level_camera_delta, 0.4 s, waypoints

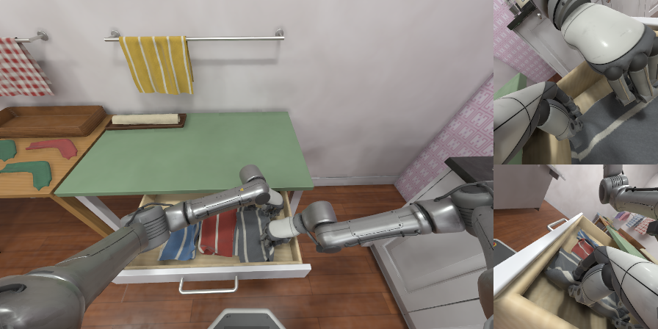R 94 710 270, -15 99 0, -99 -15 0, 0, tips 18 44 133, 24 60 135, 7 61 135, -11 57 131. L 92 711 395, -16 99 0, -99 -16 0, 0, tips 18 -46 133, 25 -62 135, 7 -60 135, -11 -55 132. Base. Head 0 46. Camera 1427, 0 72 70, 100 0 0

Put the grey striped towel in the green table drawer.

R498500499500500500499t501514495i498490496m500495498r500500500 L498500501t501486495i498512496m499505498r500500500 B500500500
